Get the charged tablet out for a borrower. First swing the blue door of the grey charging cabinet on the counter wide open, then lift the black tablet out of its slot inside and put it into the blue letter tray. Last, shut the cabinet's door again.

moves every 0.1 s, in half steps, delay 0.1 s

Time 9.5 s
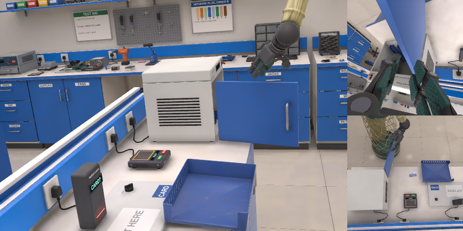C516 R575581687456567560422505437032e654444693

R483514613515472498500e500494523
R480540604509468496500e480506524
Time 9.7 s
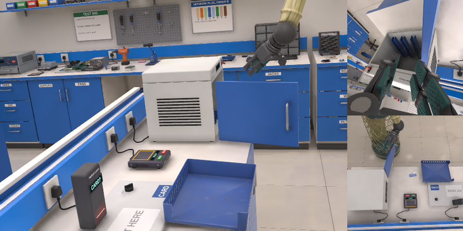C516 R573581697452565559428509431032e655443695

R472564592503462497500e454518536
R468584570497462497500e429532552
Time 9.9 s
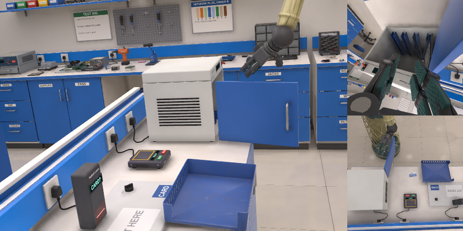C516 R571587708446564554437512423032e653443698

R468598552495464497500e406548577
R464604534492464500500e390566600
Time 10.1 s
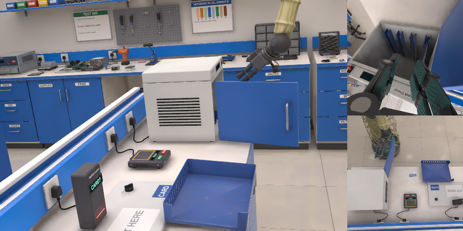C516 R567596715440566545449512415032e646446704

R463608526490464506500e385582613
R465606518491468512500e386598613
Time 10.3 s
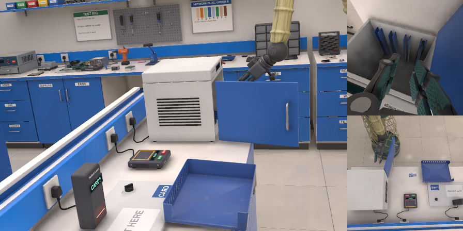C516 R562610719432566532463508407032e628458720

R468598511492472516500e398606602
R476576504494478517500e423590575
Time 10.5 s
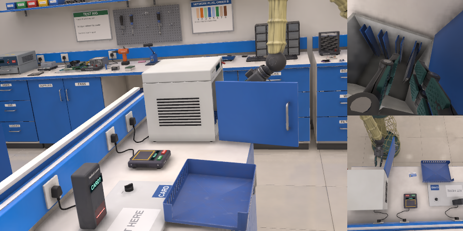C516 R558621720426563523473504404032e617469731

R485550502495486513500e451566547
R494526500496492507500e475536527
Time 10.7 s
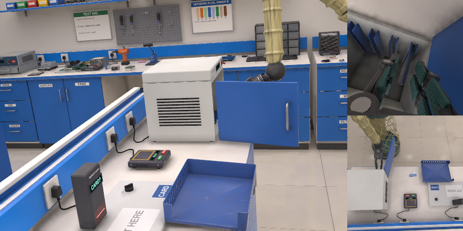C516 R556627721422560518478501403032e611476736

Re491514510
hold
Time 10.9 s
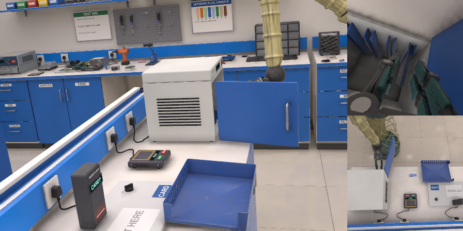C516 R556628721421559517479500402032e610478737

hold
R482500499501500504500
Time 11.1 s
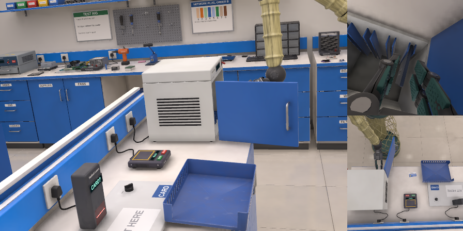C516 R556628721421559517479500402032e610478738

R461500500502500509500
R435502502504498516500
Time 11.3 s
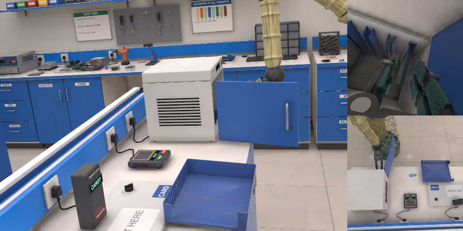C516 R552628721419556517479500402032e609479737

R420502504505498520500
R418506506504498516500e473536499
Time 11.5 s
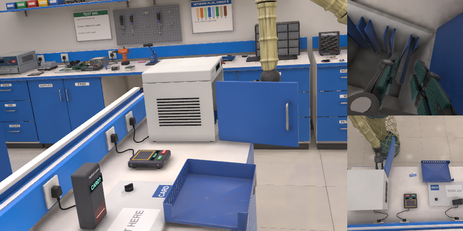C516 R543628722415550518480500402032e606483735

R423508509501498511500
R435512512
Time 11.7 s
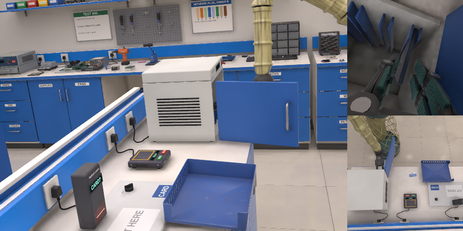C516 R536629722414547518480500402032e605485735

R443514512
R446514511
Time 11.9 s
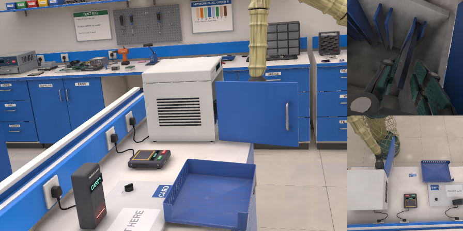C516 R528631724413546518480500402032e602490736

R448514511
R456512511
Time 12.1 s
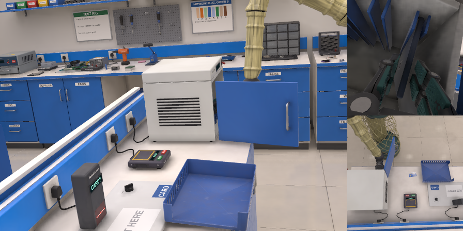C516 R523632725413546518480500402032e601491736

R467510508500500500468
R483504502
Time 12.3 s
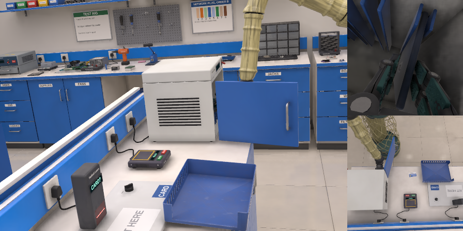C516 R518634726413546518480500402029e600494736

hold
hold
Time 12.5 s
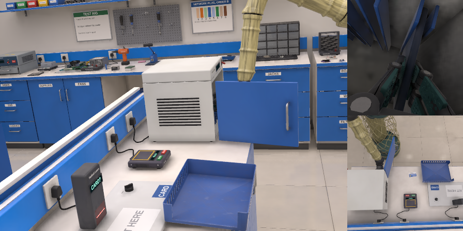C516 R517634726413546517480499402012e599494737

R505496503
R513480499
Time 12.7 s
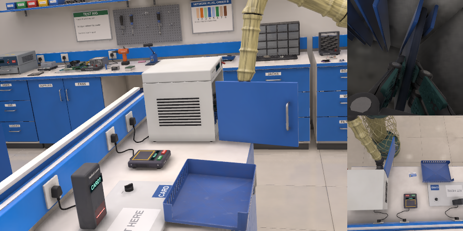C516 R517634726413546517480499402012e599494737

R526462496
R550450492
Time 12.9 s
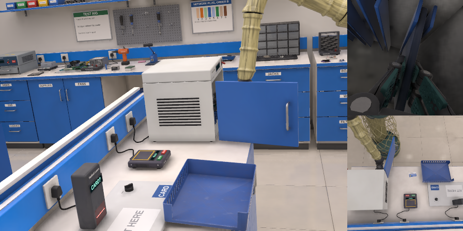C516 R518632726413547517480499402012e600493737

R574448486
R585452482504502501500e532452489
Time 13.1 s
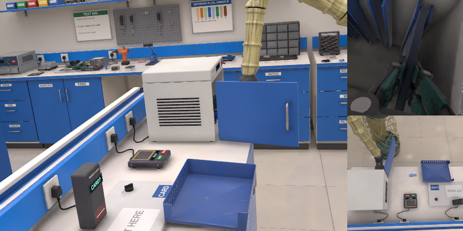C516 R524627725413546517480498402012e603488737

R590458478504504499500
R595462468503508497500
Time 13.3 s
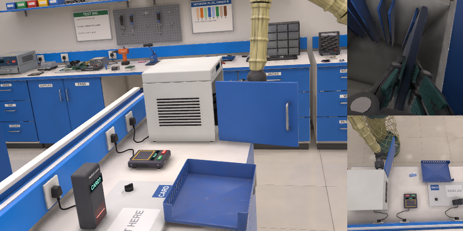C516 R536622723414547519478500402012e608480735

R598460457499514498500
R601462453497520497500
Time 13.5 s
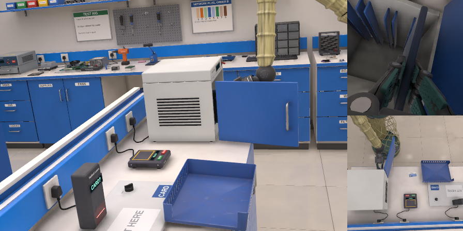C516 R547618718416549523473500404012e612474731

R605464454497522495500e534458449
R607464459498524493500e539458452
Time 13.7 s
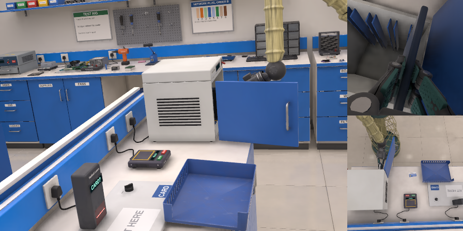C516 R558614713420552529465499406012e616469725

R606464463498526493500e540460455
R605466469498526493500
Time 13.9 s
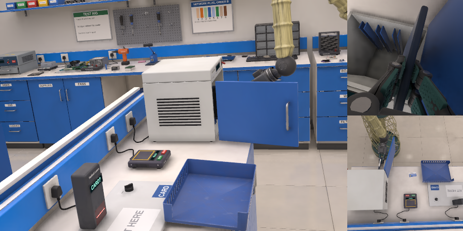C516 R570611710425556536456499410012e621464721

R597468475498526493500
R575476482497520495500
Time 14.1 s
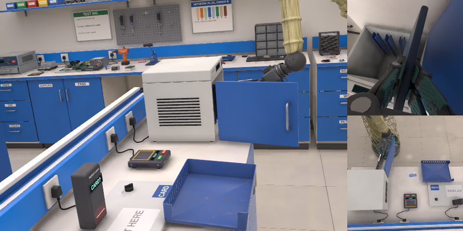C516 R578609707430558541450500414012e623462719

R551484488499514498500
R524490496500508500500
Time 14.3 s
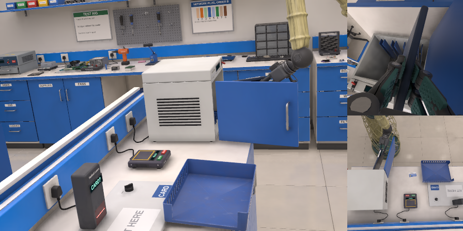C516 R586606706435561545443500418012e628458717

R507496498
hold
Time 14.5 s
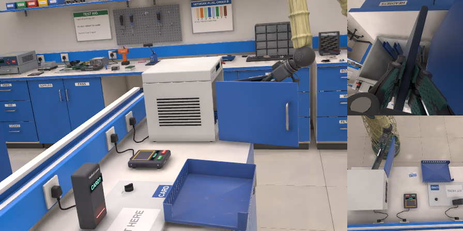C516 R587606706436561546442500419012e628458717

hold
R512478495507500496500
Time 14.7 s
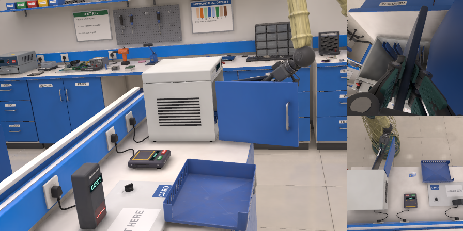C516 R587606706436561546442500419012e628458717

R521456491516502487500
R524428479526502478500
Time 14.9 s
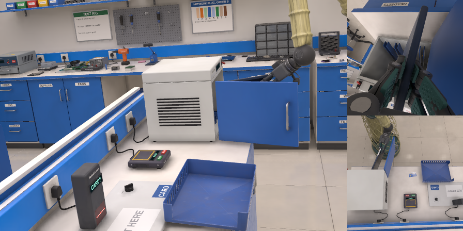C516 R589602705439562549442507419012e633454716

R521410466534498473500e577448474
R510404453540492473500e569458464
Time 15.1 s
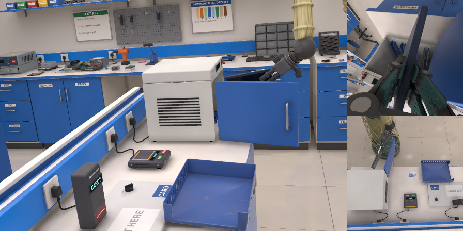C516 R590595703444563554443519420012e637451714

R497410446545486476500e556472444
R487416437548480481500e547482429
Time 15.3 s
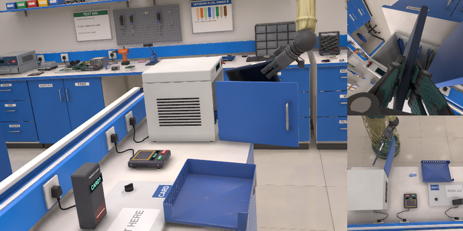C516 R591583696448558563451540423012e647445709

R484420432548476483500e545488427
R485426428545472487500e543490428
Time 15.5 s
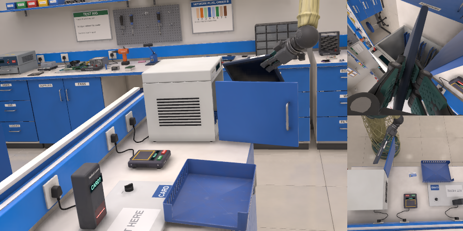C516 R590577691447552567458553426012e649444705

R482436425542468490500e540494434
R474450423537464491500e532498438
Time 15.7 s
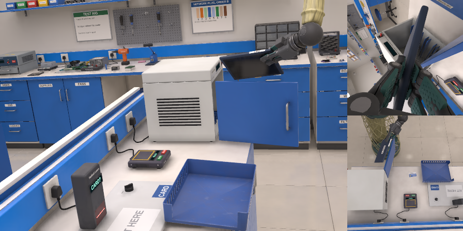C516 R588569683442544568469566432012e654443698

R469466420535460492500e524504446
R462484414531456491500e510510453
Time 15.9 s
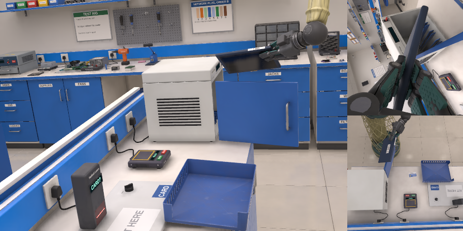C516 R584563672431535563485578439012e658443690

R460504415526456488500e498514460
R454520412522456487500e485518463
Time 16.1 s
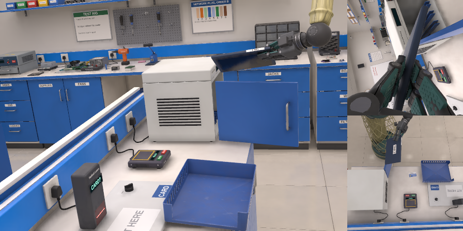C516 R581563665424533556495583445012e659444688

R450532411519454488500e475524467
R449540411519452488500e470528472
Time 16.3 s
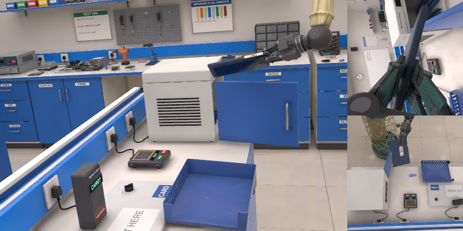C516 R574567653415533541512588454012e655447683

R448542412519454488500e468530473
R448544414519452490500e464532472
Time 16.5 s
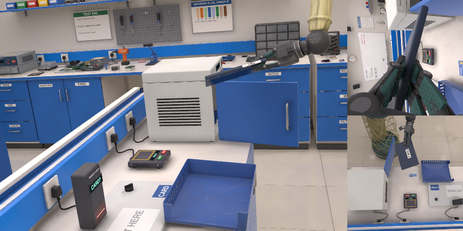C516 R569571643411535528524590464012e652450680

R446546414518452492500
R448548414520452495500
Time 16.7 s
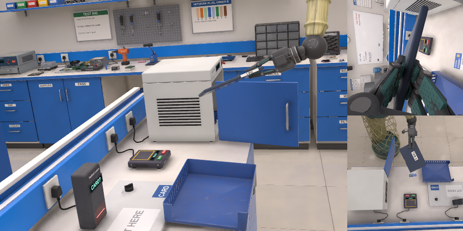C516 R563576633408537513533591476012e647453678

R446548414519452497500
R445548416519452497500e452544486
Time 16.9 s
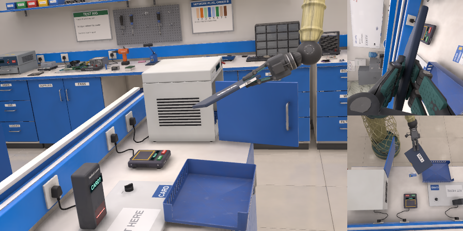C516 R558580626407537503537592486012e645455677

R447548418521452499500e449546491
R446546420520452501500e449548491
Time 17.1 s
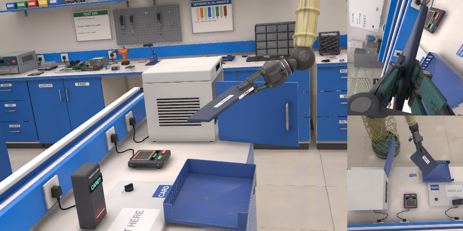C516 R551587614409539485539592505012e637463675

R447546418518454501500e446550492
R447548416520452503500
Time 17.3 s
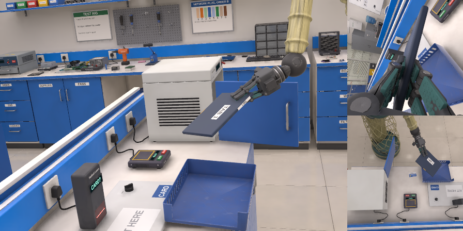C516 R546591608412541475538591516012e635465674

R448548419520452503500
R448548421521454505500e442564502
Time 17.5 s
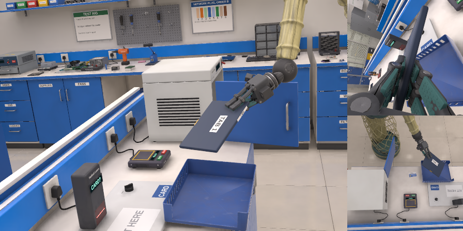C516 R541596598418543462533589530012e629471673

R450548421521454507500e438570507
R455552427519456507500
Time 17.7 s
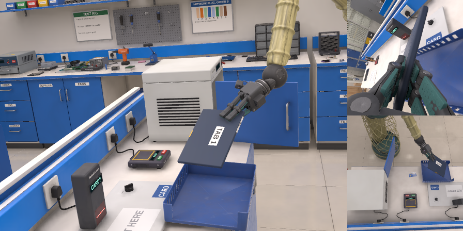C516 R535601589425546452525587543012e623477673

R458552438517462506500
R473546462513474507500
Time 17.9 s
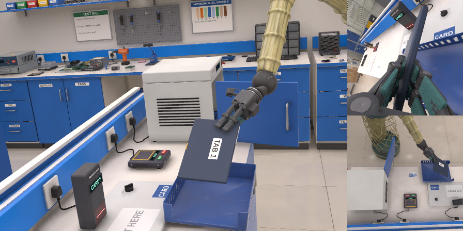C516 R530607581433549444516583553012e617485674

R487536484507486506500
R496518499
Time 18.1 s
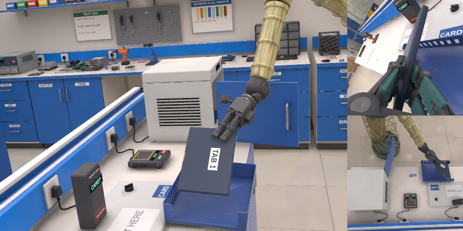C516 R527612578437550441509580559012e613492673

R501504502
hold
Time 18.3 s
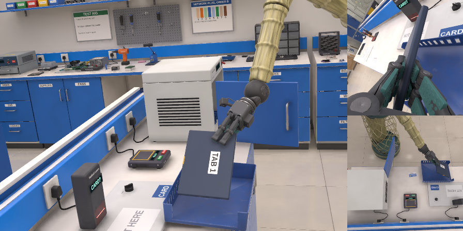C516 R527614578437550441508580559012e611494672

hold
R500496502496500501500
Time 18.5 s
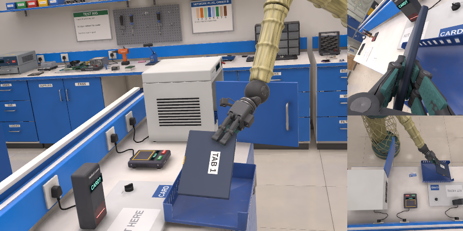C516 R527614578437550441508580559012e611494672

hold
R500510502495500503500
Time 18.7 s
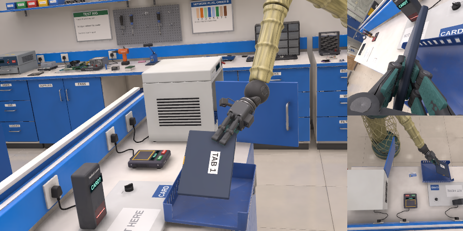C516 R527614578437550440509581558012e611495673

R499530498491498504500e468540521
R495556497486498505500e448570534
